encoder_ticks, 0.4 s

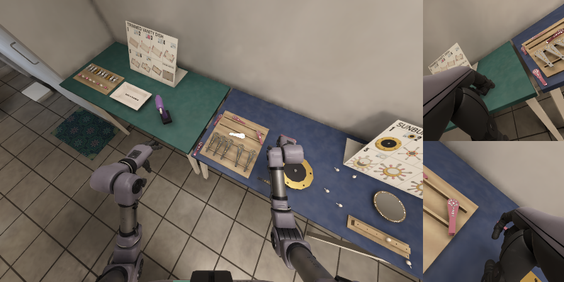R joints 5 8 99 -11 -72 30, 504 -365 54, 0 -1 -100, 88 -47 0, 22, tips 15 21 109, 23 72 110, 5 43 74, -11 40 66, -27 38 59. L joints -9 11 139 17 -85 -4, 412 258 171, 13 -4 -99, -96 26 -14, 96, tips 15 12 123, 26 -105 124, 5 -106 125, -16 -106 122, -40 -102 103. Torso joints 634. Base. Head 0 66. Camera 221 -1 787, 41 0 -91, 0 -100 0
2105,2135,3179,1927,1228,2391,22,15,21,109,23,72,110,5,43,74,-11,40,66,-27,38,59,1951,2170,3628,2242,1086,2007,96,15,12,123,26,-105,124,5,-106,125,-16,-106,122,-40,-102,103,634,0,0,2048,2048,2798

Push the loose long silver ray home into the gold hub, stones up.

2106,2135,3178,1927,1229,2391,21,16,21,109,23,72,109,5,43,73,-12,40,66,-28,38,59,1953,2168,3627,2241,1086,2006,96,15,12,123,26,-105,124,5,-106,125,-16,-106,122,-40,-102,103,634,-59,70,1961,2048,2798
